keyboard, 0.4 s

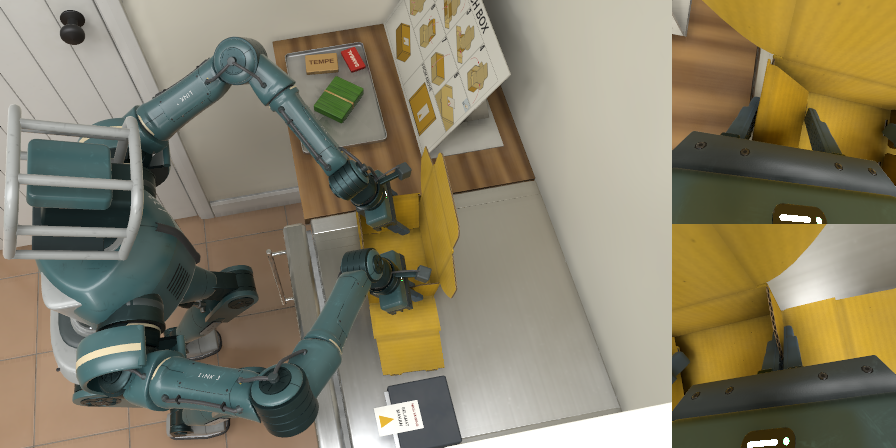R 125 1242 456, 53 85 5, 11 -1 -99, 2. L 100 1231 630, 52 85 6, 11 0 -99, 61. Base. Camera 1262, -3 89 45, 100 3 0

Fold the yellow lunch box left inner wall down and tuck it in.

R> x2 L> a1 w11 x51
